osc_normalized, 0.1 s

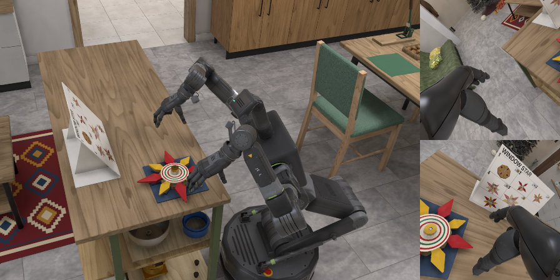R 516 -132 996, 0 0 -100, 100 -1 0, 96, tips 15 -12 123, 24 105 124, 6 106 126, -10 40 66, -22 39 59. L 459 327 1083, 0 0 -100, -100 0 0, 96, tips 15 12 123, 21 -106 124, 4 -106 125, -13 -107 122, -28 -104 102. Base. Camera 719 1315 2103, -20 -75 -63, -98 21 5

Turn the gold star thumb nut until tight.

done
